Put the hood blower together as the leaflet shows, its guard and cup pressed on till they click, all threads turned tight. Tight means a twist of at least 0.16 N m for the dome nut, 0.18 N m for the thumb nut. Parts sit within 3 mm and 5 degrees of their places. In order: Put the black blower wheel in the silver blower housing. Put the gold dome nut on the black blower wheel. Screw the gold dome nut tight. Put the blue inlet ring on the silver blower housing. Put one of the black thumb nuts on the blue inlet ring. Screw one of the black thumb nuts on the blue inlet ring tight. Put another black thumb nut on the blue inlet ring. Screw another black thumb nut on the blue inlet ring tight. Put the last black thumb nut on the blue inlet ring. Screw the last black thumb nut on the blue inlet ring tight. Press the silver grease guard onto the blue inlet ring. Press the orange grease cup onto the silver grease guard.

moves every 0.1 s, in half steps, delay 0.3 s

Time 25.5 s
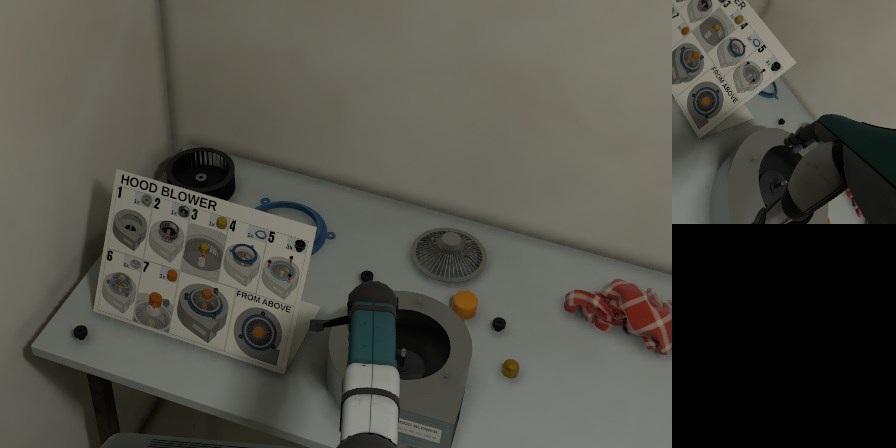C543 R522837539500600500506500600096t515488623i521606624m504606625e518765423

hold
R500498500
R500492500e500492500
R500484500e500482500
R500476500e500476500
R500470500e500470500
R500464500e500464500
R500456500e500460500
R500450500e500458498
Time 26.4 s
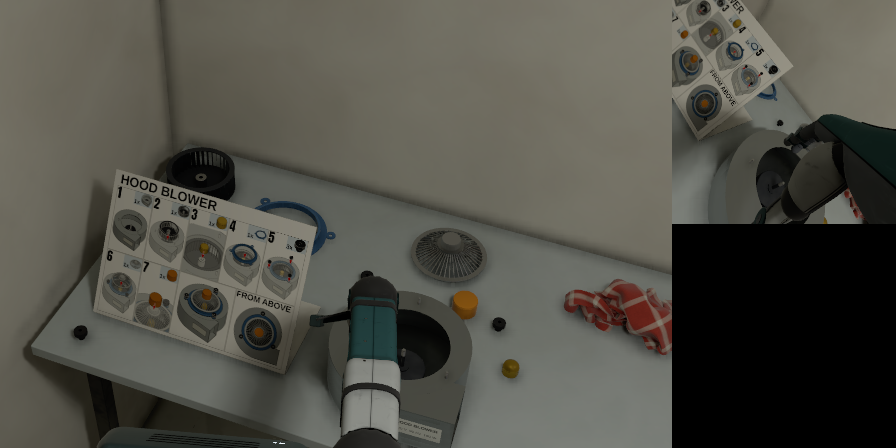C543 R521833539500600500506500600096t515488623i521606624m504606625e518762423

R500452500e500458498
R500456500e500458500
R500460500e500458500
R500458500e500458500
R500458500e500458500
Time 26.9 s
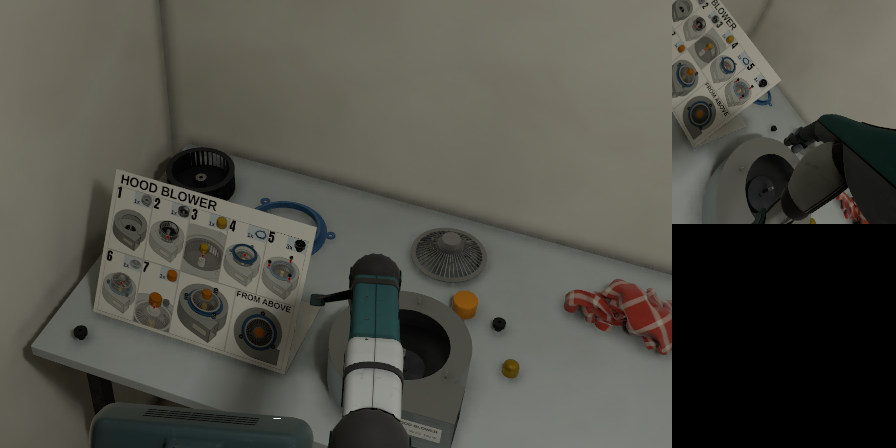C543 R521821539500600500506500600096t515488623i521606624m504606625e518751423

R500458500e500458500
R500460500e500458500
R500458500e500458500
R500460500e500460500
R500458500e500460500
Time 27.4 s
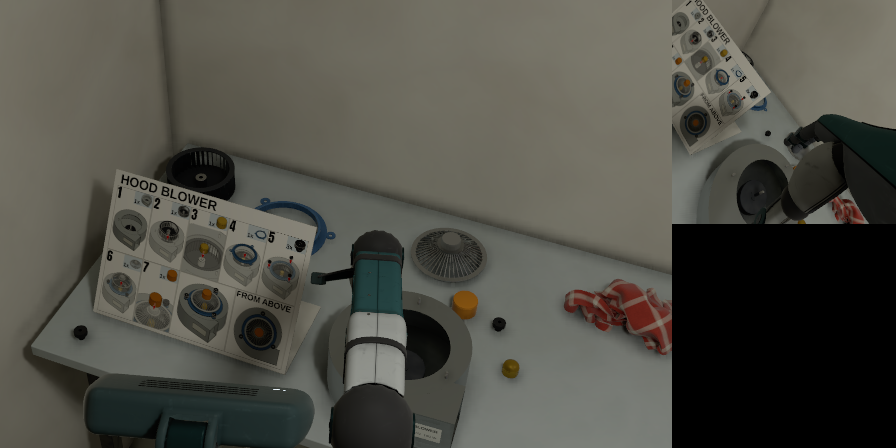C543 R521809539500600500506500600096t515488623i521606624m504606625e518740423

R500460500e500460500
R500462500e500460500
R500462500e500460500
R500458500e500460500
R502460500e500460500
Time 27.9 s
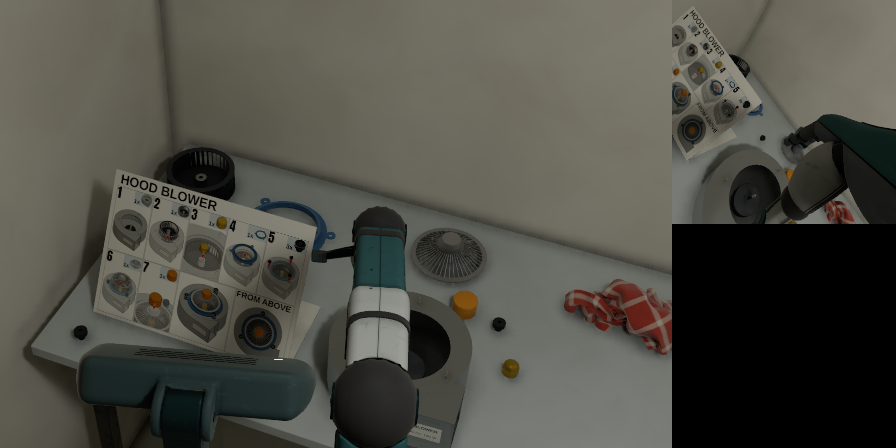C543 R521798539500600500506500600096t515488623i521606624m504606625e518728423

R502462500e500460500
R500460500e500460500
R500458500e500460500
R500460500e500460500
R500462500e500460500
